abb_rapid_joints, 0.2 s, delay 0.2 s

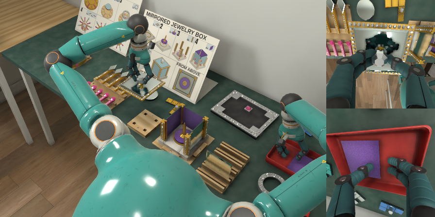R joints 130 54 -101 84 98 -87 -34, 585 -197 812, -1 -29 -96, 1 96 -29, 29, tips 0 -24 146, 12 23 147, -12 23 147. L joints 147 110 -90 114 -66 107 -53, 397 387 994, 0 0 -100, -1 -100 0, 22, tips 0 19 144, 12 -19 146, -12 -20 146. Torso joints 334. Base. Camera -300 -313 1798, 54 46 -70, 64 -77 0
T_ROB_R: MoveAbsJ [129.7,54.0,-101.3,84.4,97.9,-87.2,-34.3], vmax, fine, tool0;
T_ROB_R: g_MoveTo 29.4;
T_ROB_R: Set_thumb [0.0,-23.8,145.6];
T_ROB_R: Set_index [11.5,22.8,146.8];
T_ROB_R: Set_middle [-11.5,22.6,146.7];
T_ROB_L: MoveAbsJ [146.8,109.8,-90.1,114.4,-66.2,106.7,-52.9], vmax, fine, tool0;
T_ROB_L: g_MoveTo 21.9;
T_ROB_L: Set_thumb [0.0,19.3,144.5];
T_ROB_L: Set_index [11.5,-19.2,146.1];
T_ROB_L: Set_middle [-11.5,-20.1,146.3];
Set_torso [334.0];
Set_base [0.0,0.0,0.0];

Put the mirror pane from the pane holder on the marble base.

T_ROB_R: MoveAbsJ [129.6,54.7,-100.9,84.6,99.2,-85.7,-34.9], vmax, fine, tool0;
T_ROB_R: g_MoveTo 29.5;
T_ROB_R: Set_thumb [0.0,-24.4,144.9];
T_ROB_R: Set_index [11.5,22.9,146.8];
T_ROB_R: Set_middle [-11.5,22.2,146.7];
T_ROB_L: MoveAbsJ [147.0,109.7,-89.9,114.2,-66.0,107.0,-52.9], vmax, fine, tool0;
T_ROB_L: g_MoveTo 6.9;
T_ROB_L: Set_thumb [0.0,-9.8,130.4];
T_ROB_L: Set_index [11.5,4.8,136.2];
T_ROB_L: Set_middle [-11.5,5.8,135.3];
Set_torso [333.2];
Set_base [-0.2,0.1,0.0];
